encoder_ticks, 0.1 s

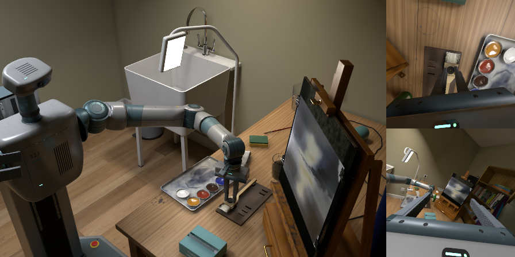R joints 70 55 -1 121 -66 71 -10, 459 -235 597, 42 91 -7, 87 -38 33, 128. L joints 63 62 -58 94 -102 99 -45, 591 480 50, -1 0 -100, -95 -31 0, 23. Torso joints 602. Base. Camera 1231 -493 1147, -55 63 -54, 76 65 -1
2843,2668,2037,3419,1293,2851,1929,128,2759,2753,1393,3118,885,3170,1540,23,602,0,0,2048

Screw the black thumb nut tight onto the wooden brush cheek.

2843,2668,2038,3420,1293,2851,1930,128,2772,2759,1371,3121,890,3160,1133,19,602,0,0,2048
